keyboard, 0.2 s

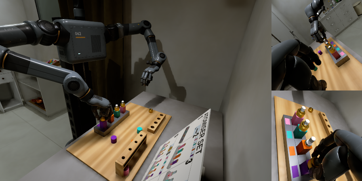R -151 392 549, -1 100 0, 95 1 30, 20, tips 16 28 123, 25 65 125, 6 63 124, -13 42 57. L 77 312 825, -18 94 -29, 52 34 79, 36, tips 17 -20 123, 26 -73 125, 6 -72 124, -13 -40 67. Camera 493, 1 40 91, 100 -4 0

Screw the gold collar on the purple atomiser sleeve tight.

R> r1 e16 x15 L> x1
